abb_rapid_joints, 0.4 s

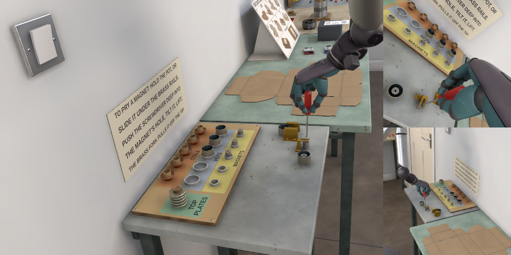R joints -1 50 -38 130 -48 -54 30, 434 -146 115, 11 -6 -99, 99 9 10, 5, tips 15 36 124, 24 53 125, 5 59 126, -10 43 56, -22 42 51. Torso joints 788. Base. Camera 242 772 554, 46 -77 -44, -88 -44 -15
MoveAbsJ [-1.5,49.6,-37.6,129.6,-47.7,-54.1,29.7], vmax, fine, tool0;
g_MoveTo 5.2;
Set_thumb [15.1,35.7,123.8];
Set_index [23.7,53.0,124.7];
Set_middle [5.5,58.9,125.5];
Set_ring [-10.5,42.6,55.9];
Set_little [-21.8,41.7,51.0];
Set_torso [787.9];
Set_base [0.0,0.0,0.0];

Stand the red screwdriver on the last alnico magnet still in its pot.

MoveAbsJ [-11.7,40.8,-38.4,134.6,-46.6,-45.0,32.9], vmax, fine, tool0;
g_MoveTo 0.0;
Set_thumb [15.1,50.7,118.9];
Set_index [22.7,48.0,122.7];
Set_middle [5.5,48.8,120.5];
Set_ring [-10.6,42.3,56.0];
Set_little [-21.1,40.9,51.6];
Set_base [0.2,-0.1,0.0];
